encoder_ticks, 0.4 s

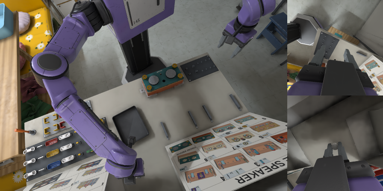R joints 110 45 48 66 -59 -68 62, 664 -427 60, 28 -13 -95, -44 -90 -1, 21. L joints 128 48 55 111 84 93 -62, 466 198 141, 0 0 -100, 100 5 0, 63. Torso joints 635. Base. Camera 643 -291 685, -36 11 -93, 54 83 -11
3300,2562,2597,2795,1376,1273,2750,21,3509,2594,2679,3313,3006,3108,1342,63,635,0,0,2048

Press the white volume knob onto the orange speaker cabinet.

3413,2713,2616,3122,1304,1245,2635,0,3509,2595,2679,3314,3005,3108,1342,63,635,0,0,2048
